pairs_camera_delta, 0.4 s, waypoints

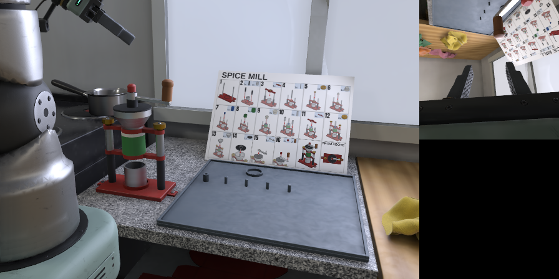R -172 -214 767, 76 54 37, -23 -31 92, 50. Camera 414, 1 -95 -30

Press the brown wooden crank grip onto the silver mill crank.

done
